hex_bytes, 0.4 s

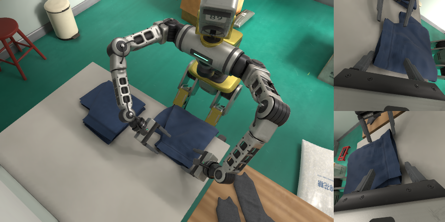R -3 1016 519, 72 61 -32, -58 28 -77, 83. L 120 1017 442, -52 63 57, 58 -23 78, 84. Base. Camera 1052, 2 82 57, 100 -2 0

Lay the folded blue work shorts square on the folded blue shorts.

8147E36F67AD7F37A03E88128196F48528018673D8800800800
